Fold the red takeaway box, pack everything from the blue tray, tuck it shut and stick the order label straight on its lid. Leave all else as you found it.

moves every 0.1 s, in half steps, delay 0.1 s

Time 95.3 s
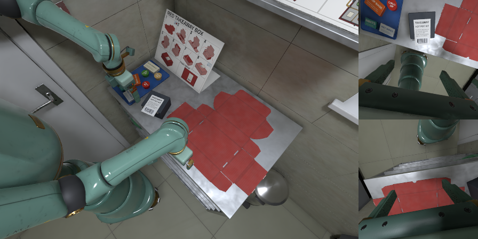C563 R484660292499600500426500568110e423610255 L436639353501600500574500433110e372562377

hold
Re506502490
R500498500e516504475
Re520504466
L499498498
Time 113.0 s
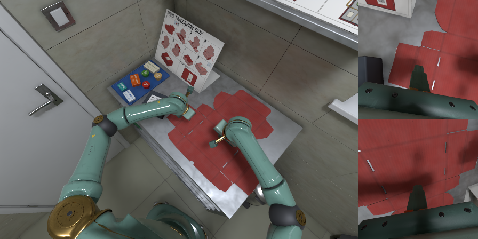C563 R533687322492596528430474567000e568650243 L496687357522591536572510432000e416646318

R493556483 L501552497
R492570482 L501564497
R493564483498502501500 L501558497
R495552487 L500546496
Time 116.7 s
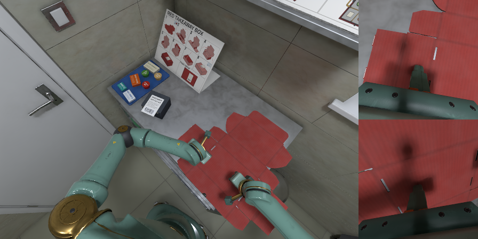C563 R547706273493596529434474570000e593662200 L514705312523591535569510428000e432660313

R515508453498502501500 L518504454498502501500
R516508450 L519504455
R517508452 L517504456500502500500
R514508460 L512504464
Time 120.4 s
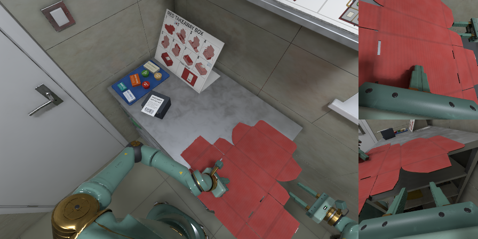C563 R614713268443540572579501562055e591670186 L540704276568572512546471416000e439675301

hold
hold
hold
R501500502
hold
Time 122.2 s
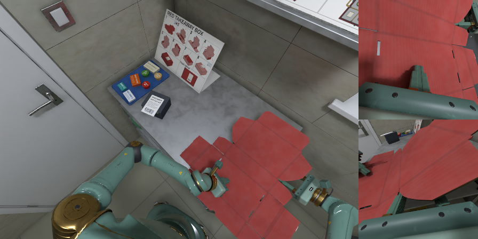C563 R599702283439541568575500566055e590671187 L540704276568572513546471416000e439676301

R458444470501476502500 L500518496
R449458462496466497500
R441474459492460493500
R435494465488460486500
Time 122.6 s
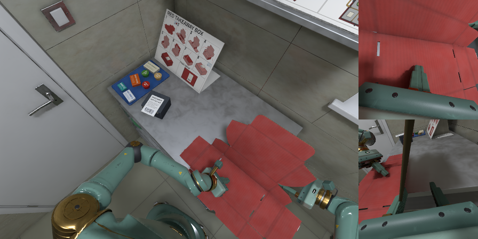C563 R590692277430542557563499578055e592667183 L540704276569571513546471416000e439676301

R433514471483466477500
R439524481480488472500
R452524492480512472500
R493512504493522492500
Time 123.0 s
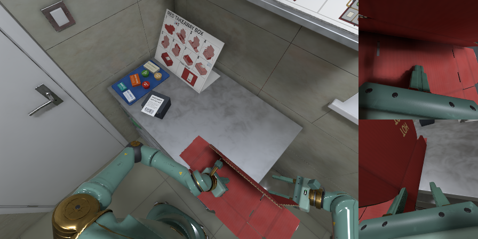C563 R580693270428559537545499589055e595664182 L540704276568572513546471416000e439676301

R547504511506522511500
R576514513508522514500
R578528509504522507500
R574530493499520498500
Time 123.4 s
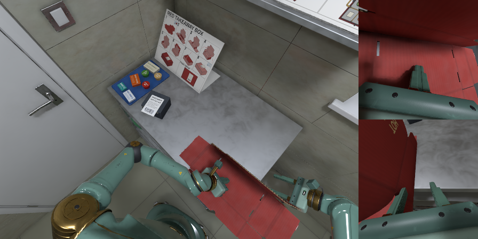C563 R584695272434559547558500581055e594664179 L540704276568572513546471416000e439676301

R573526478495520496500
R570518461493516492500
R562514454493512492500e502490471
R539508467494508494500
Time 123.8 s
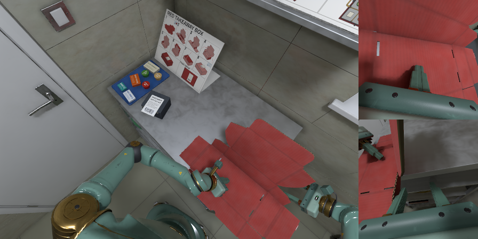C563 R599701269442561554568500573055e595663177 L540704276568572513546471416000e439676301

hold
hold
R501500502
hold
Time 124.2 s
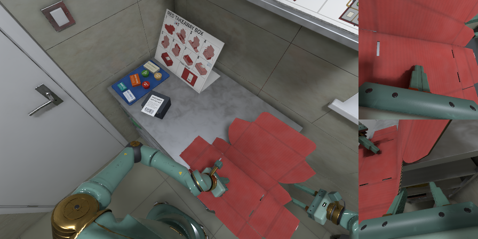C563 R604702264446564554571500570055e595663174 L540704276568572513546471416000e439676301

R496508500505494493460
R487526501513480474460
R477536499522468461460
R470530491524462457478
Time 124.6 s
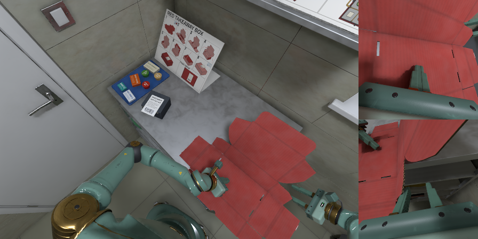C563 R603704264448566554566492575022e594664173 L540704276568572513546471416000e439676301

R463514482525460459500
R455488468527460462500
R462466457528462464500
R464462460527462462500
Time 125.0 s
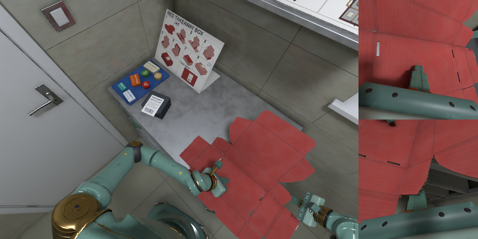C563 R596706261453571553537461584000e592665165 L540704276569572513546471416000e439676301

R465468474527462458500e492484452
R464474485526462456500
R465480494520464454500
R463484504516468450500
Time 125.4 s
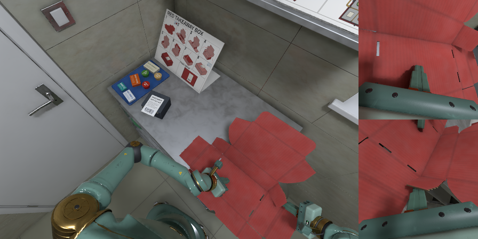C563 R590699254459573555504441580000e591661154 L540704276569572513546471416000e439676301

R464488509512468448500
R464488513509468447500
R467492518504470445500e503514526
R470496524498470446500e505524543
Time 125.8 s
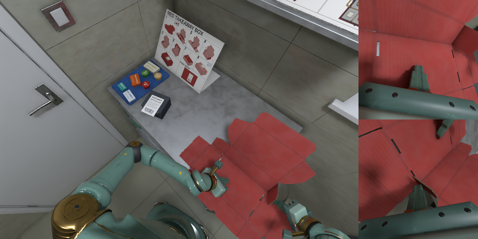C563 R581696256476580556457440567000e591660153 L540704276569572513546471416000e439676301

R472502532492474448500e505534566
R473510542488482449500e501542593
R479512548486492458500e496544600
R486514544488502470500
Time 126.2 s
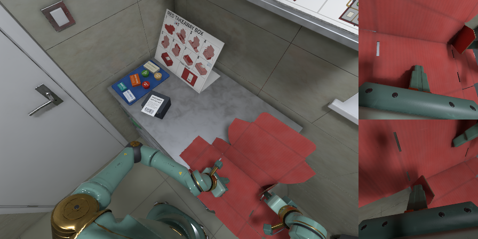C563 R574696262499587550427465558000e591667167 L540704276568572513546471416000e439676301

R496518539491506480500
R503520535491506489500
R507518528494504494500
hold
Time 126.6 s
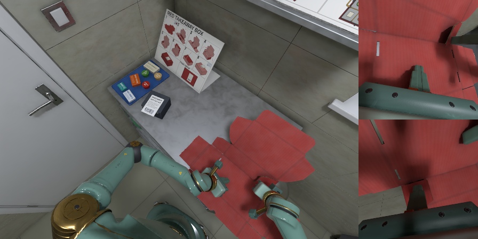C563 R573699270515589543423483562000e589673182 L540704276569572513546471416000e439676301

hold
R502500499500500500500
hold
hold
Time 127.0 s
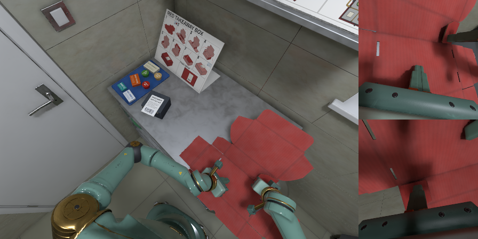C563 R573700272516589542424484563000e588674185 L540704276569572513546471416000e439676301

hold
hold
R502504499
hold
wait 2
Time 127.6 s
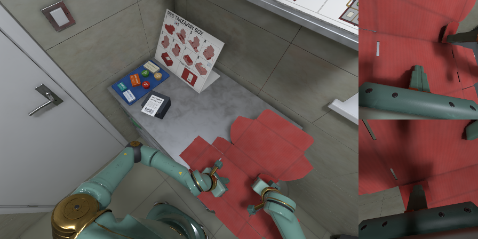C563 R573701272516589542424484563000e588674184 L540704276569572513546471416000e439676301

R479500487500496512500 L500500496497502504500
R455502472499494523500 L496482493499506507500
R441502464499492530500 L486470483509522511500
R437502464501492534500 L471468473519540517500
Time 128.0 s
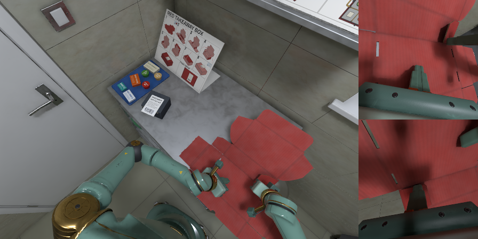C563 R569701269508590542424479561000e589673182 L540703276567573511545471415000e440675302

R438514475497492540500 L461478467523552521500
R448526488494494542500 L460484465525556525500
R468530495495496528500 L460486465525556525500
R486524499500498512500 L458488461524556523500
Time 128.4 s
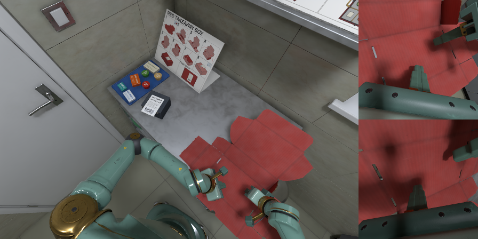C563 R557704264482590540429460558000e588674176 L533698269559581502517490402000e442665308

R497518499 L457492455525558520500
R497518499 L459498450523560517500
L461508442518562513500
L460516431516564509500
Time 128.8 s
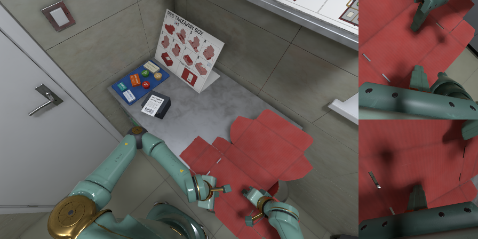C563 R556706264477589540431456557000e587675174 L525696260546589496477508403000e446656310

R497516499 L459520426515564506500
L462520432512560505500
L476512456507538505500
hold
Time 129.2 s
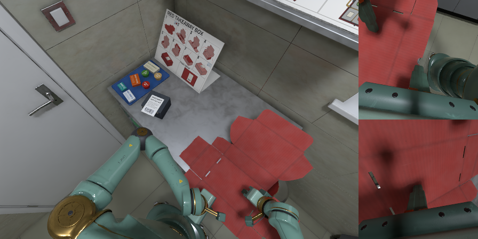C563 R556706264477589540431456557000e587675174 L517700246538592487437516424000e451656308

L499500498500502500500
hold
hold
L501500502
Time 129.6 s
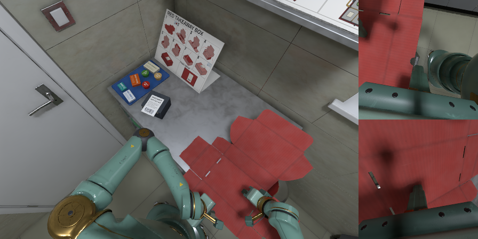C563 R556706264477589540431456557000e587675174 L515701243536592486432516429000e452656308

hold
L502500504
hold
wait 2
Le506480506
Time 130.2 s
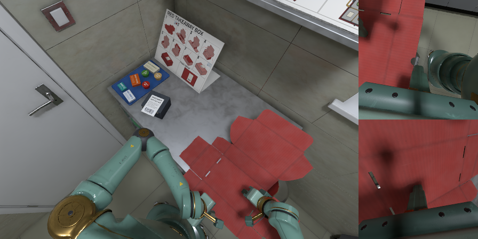C563 R556706264477589540431456557000e587675174 L516701244536592486432516429000e452656308

L501500502e517442514
Le525410516
Le528398510
L499500503e531396499
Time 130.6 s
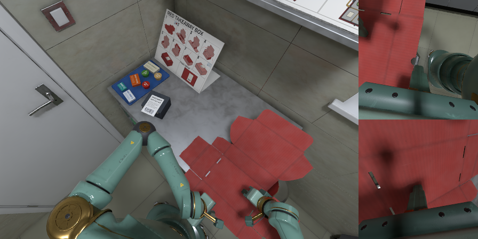C563 R556706264477589540431456557000e587675174 L516701244537592486432516429000e455646310

Le530396492
Le532398483
L501498502501498502500e534400474
L500500504e533406465
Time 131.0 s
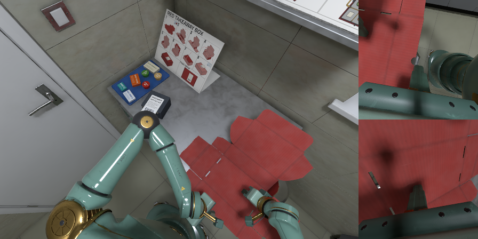C563 R556706264477589540431456557000e587675174 L516701244537592486432516429000e461625309

Le531408458
Le531410449
L501508502499500498500e528444455
R497518499 L503530501500500496500e519506485
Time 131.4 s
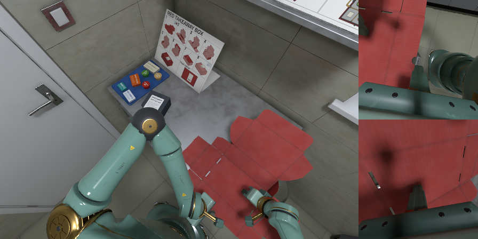C563 R556706264477589540431456557000e587675174 L516701244536592486432516428000e468606300

R497520499 L504550500502502492500e514556508
L508556502505502488500
L515540506509500484500
L522510511513500482500
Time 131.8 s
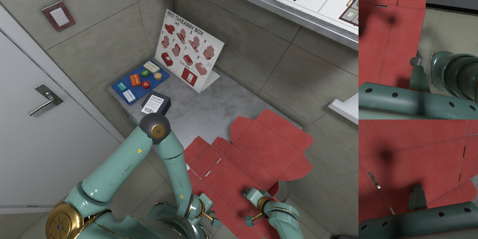C563 R556706264477588540431456557000e587675174 L517711244542590488433522429000e471612300

L527478515513500482500e503496496
L526458518511500487500e496472497
L528452521507500492500
R497520499 L533454527506500494500
